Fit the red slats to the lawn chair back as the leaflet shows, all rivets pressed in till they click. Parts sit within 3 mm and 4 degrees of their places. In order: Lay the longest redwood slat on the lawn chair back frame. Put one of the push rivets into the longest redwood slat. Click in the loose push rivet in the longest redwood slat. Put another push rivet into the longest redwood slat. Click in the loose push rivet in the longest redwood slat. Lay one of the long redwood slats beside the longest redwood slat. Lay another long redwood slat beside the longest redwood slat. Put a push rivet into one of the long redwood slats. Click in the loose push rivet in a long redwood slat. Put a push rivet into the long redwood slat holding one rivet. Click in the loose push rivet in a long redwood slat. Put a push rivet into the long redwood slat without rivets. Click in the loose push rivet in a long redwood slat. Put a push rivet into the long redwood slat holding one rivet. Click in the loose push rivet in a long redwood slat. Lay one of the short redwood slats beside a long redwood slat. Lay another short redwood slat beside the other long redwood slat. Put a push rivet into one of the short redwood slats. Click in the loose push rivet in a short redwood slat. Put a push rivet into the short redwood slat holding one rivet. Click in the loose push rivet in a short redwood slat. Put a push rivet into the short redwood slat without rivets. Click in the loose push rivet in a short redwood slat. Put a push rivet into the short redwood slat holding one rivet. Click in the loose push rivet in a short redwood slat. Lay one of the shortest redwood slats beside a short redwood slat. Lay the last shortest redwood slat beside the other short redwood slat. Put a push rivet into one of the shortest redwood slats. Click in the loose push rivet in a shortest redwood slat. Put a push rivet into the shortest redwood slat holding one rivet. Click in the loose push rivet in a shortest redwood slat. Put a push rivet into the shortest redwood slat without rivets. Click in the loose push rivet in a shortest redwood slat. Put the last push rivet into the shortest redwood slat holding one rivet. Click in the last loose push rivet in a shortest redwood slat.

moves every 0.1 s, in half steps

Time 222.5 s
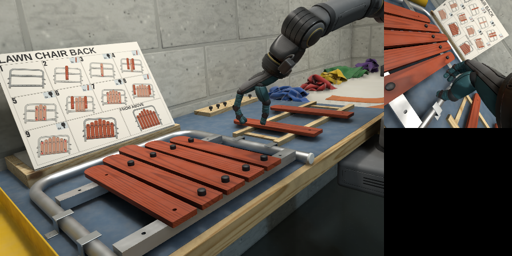C516 R531548421500600500416500554034t512516605i520562605m505563605e625492448

R499500647
R499500645500504500500
R499498647500504500500
R499498645500504500500
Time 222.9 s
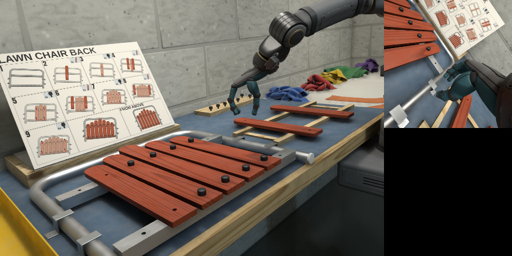C516 R531548447500600500417500555035t512516605i520563605m505563605e630489455

R499498645500506500500
R499498645
R499498645500504500500
R501498646500504500500
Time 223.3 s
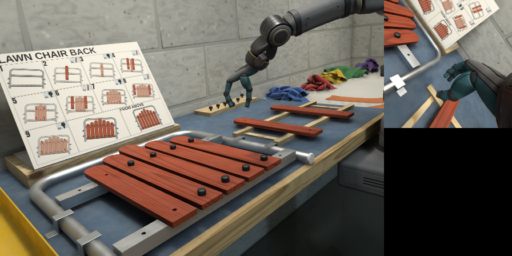C516 R530548470500600500418500557035t512516605i520563605m505563605e631488459

R501500646500504500500
R499500647500504500500
R499500645500504500500
R499500645500504500500
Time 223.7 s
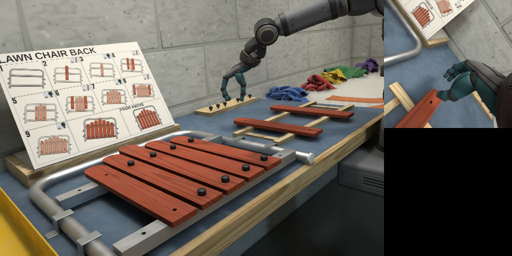C516 R530548494500600499419501559035t512516605i520563605m505563605e628489462

R499498645501504502500
R499498645501504502500
R499498645503504501500
R499500645500504500500
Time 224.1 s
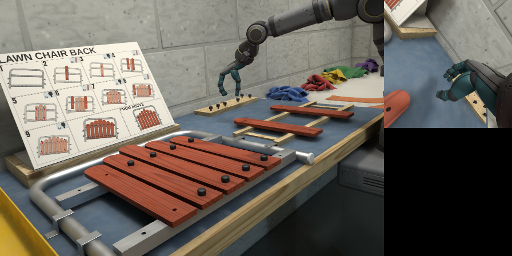C516 R530548517500600500421500561035t512516605i520563605m505563605e622492468

R499500645500504500500
R501500646500504500500
R500504644501504502500
R500514642501504502500
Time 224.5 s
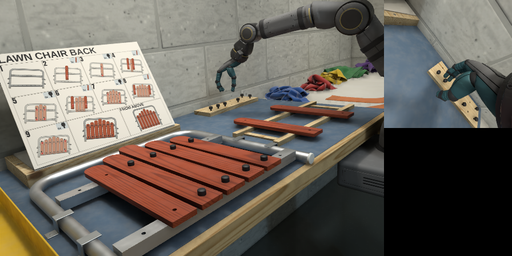C516 R530548540501600499422501563035t512516605i520563605m505563605e614498478

R499530631501504502500
R499548609
R501556580
R500552547
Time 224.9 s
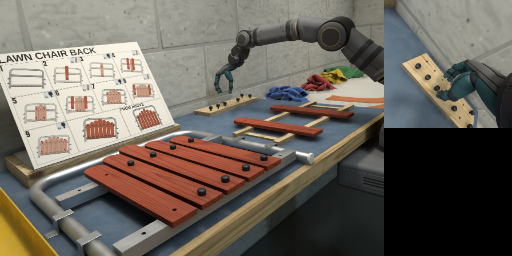C516 R529553558501600499423501564035t512516605i520563605m505563605e608509491

R502538523
hold
R502508504
hold
